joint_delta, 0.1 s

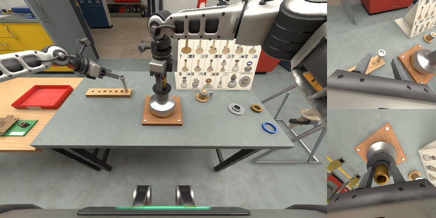R joints 103 6 -106 69 -72 82 -10, 500 8 175, 0 0 -100, 94 -34 0, 46. L joints 89 59 -98 87 -73 35 -23, 599 254 166, 57 -48 -67, -65 -76 0, 58. Torso joints 381. Base. Head 0 50. Camera 117 0 470, 64 0 -77, 0 -100 0

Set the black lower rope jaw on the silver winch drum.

R497500498500498496500490 L500499500499501500499500 B500500500
